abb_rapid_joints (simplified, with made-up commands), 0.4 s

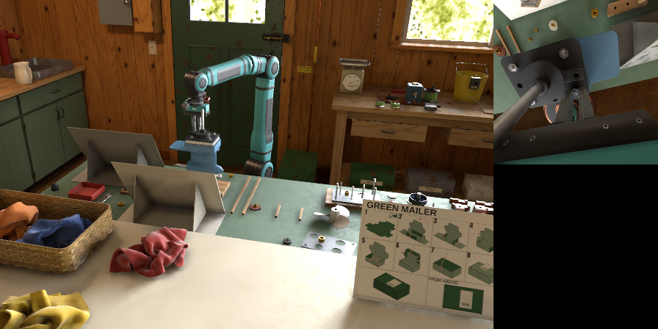R joints 23 -8 100 0 87 158, 534 -206 281, 0 0 -100, -3 -100 0, 12. Base. Camera 2325 428 967, -89 -20 -41, -22 97 2
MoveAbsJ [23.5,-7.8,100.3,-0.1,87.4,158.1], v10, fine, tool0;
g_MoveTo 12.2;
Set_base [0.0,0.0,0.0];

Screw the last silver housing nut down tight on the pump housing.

MoveAbsJ [23.7,-7.7,100.2,0.1,87.4,137.0], v10, fine, tool0;
g_MoveTo 27.1;
Set_base [0.0,0.1,0.0];
